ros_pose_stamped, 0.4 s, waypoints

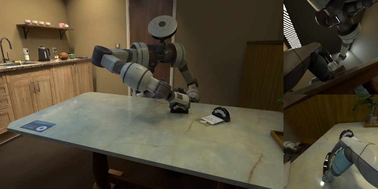R 655 -135 48, -57 37 -74, 54 84 0, 65, tips 22 -2 155, 22 114 156, 9 54 81. L 350 33 12, 21 -98 -7, 6 8 -100, 40, tips 21 -28 153, 30 -88 155, 6 -88 154. Camera 1542 -823 447, -87 40 -28, 42 91 0
right_pose: {position: {x: 0.6546, y: -0.1351, z: 0.0480}, orientation: {x: -0.265, y: -0.894, z: -0.102, w: 0.347}}
right_gripper: {position: 0.0653}
right_thumb: {thumb_x: 0.0215, thumb_y: -0.0017, thumb_z: 0.1548}
right_index: {index_x: 0.0216, index_y: 0.1140, index_z: 0.1561}
right_middle: {middle_x: 0.0089, middle_y: 0.0541, middle_z: 0.0808}
left_pose: {position: {x: 0.3502, y: 0.0326, z: 0.0120}, orientation: {x: -0.051, y: 0.729, z: -0.676, w: 0.097}}
left_gripper: {position: 0.0398}
left_thumb: {thumb_x: 0.0214, thumb_y: -0.0279, thumb_z: 0.1533}
left_index: {index_x: 0.0296, index_y: -0.0881, index_z: 0.1545}
left_middle: {middle_x: 0.0057, middle_y: -0.0881, middle_z: 0.1542}

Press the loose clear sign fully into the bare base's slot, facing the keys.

right_pose: {position: {x: 0.6546, y: -0.1351, z: 0.0476}, orientation: {x: -0.265, y: -0.894, z: -0.101, w: 0.347}}
right_gripper: {position: 0.0513}
right_thumb: {thumb_x: 0.0225, thumb_y: 0.0417, thumb_z: 0.1536}
right_index: {index_x: 0.0248, index_y: 0.0719, index_z: 0.1530}
right_middle: {middle_x: 0.0087, middle_y: 0.0562, middle_z: 0.0781}
left_pose: {position: {x: 0.3488, y: 0.0314, z: 0.0031}, orientation: {x: -0.092, y: 0.703, z: -0.698, w: 0.099}}
left_gripper: {position: 0.0399}
left_thumb: {thumb_x: 0.0216, thumb_y: -0.0278, thumb_z: 0.1533}
left_index: {index_x: 0.0301, index_y: -0.0884, index_z: 0.1546}
left_middle: {middle_x: 0.0057, middle_y: -0.0875, middle_z: 0.1542}
